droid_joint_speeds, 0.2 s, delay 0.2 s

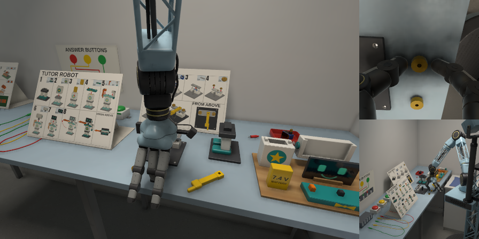R joints 47 44 44 127 -60 34 -154, 556 -85 24, 0 0 -100, -95 -30 0, 34, tips 0 -29 176, 30 122 159, 0 28 178, -30 120 161. Torso joints 491. Base. Camera 246 -341 369, 78 48 -41, 53 -85 0

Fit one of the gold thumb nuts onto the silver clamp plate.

[0.01, 0.00, 0.01, -0.01, 0.01, 0.01, -0.02, 0.83, 0.000, 0.026, -0.003, 0.000, 0.000, 0.000, 0.000, -0.030, 0.000, 0.000, 0.000, 0.000, 0.000, 0.000, 0.000, 0.00]
